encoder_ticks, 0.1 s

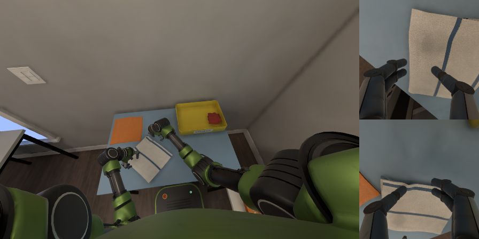R joints -33 16 79 20 -60 147, 520 103 861, 1 -1 -100, -47 -88 1, 50, tips 0 -34 146, 12 33 147, -12 33 146. L joints 22 -17 115 35 -86 115, 362 273 860, -8 0 -100, 70 -71 -6, 49, tips 0 34 146, 12 -33 147, -12 -33 146. Torso joints 704. Base. Head -8 56. Camera 103 -9 1698, 55 -8 -83, -14 -99 0
1671,2227,2946,2276,1365,3715,50,0,-34,146,12,33,147,-12,33,146,2299,1852,3360,2441,1074,3359,49,0,34,146,12,-33,147,-12,-33,146,704,0,0,2048,1958,2686

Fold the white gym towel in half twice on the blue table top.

1669,2225,2946,2273,1367,3720,50,0,-34,146,12,33,147,-12,33,147,2297,1851,3360,2442,1067,3339,50,0,34,146,12,-33,147,-12,-33,146,704,0,0,2048,1957,2685
